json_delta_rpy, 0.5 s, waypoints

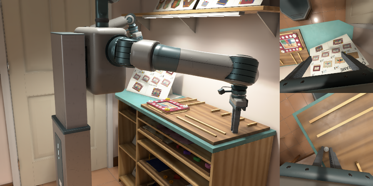R 588 -371 30, 0 0 -100, 58 82 0, 22. L 525 465 314, 30 0 -95, 1 100 0, 128. Base. Camera -429 -1198 524, 48 84 -25, 87 -50 2

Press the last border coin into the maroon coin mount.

{"right": {"position": {"x": -1.5, "y": 8.0, "z": 26.3}, "rotation": {"roll": 0.0, "pitch": -0.2, "yaw": 0.3}, "grip": 0.15}, "left": {"position": {"x": 0.1, "y": -0.7, "z": 0.4}}, "base": {"forward": -0.3, "left": -0.2, "turn_left": 0.0}}
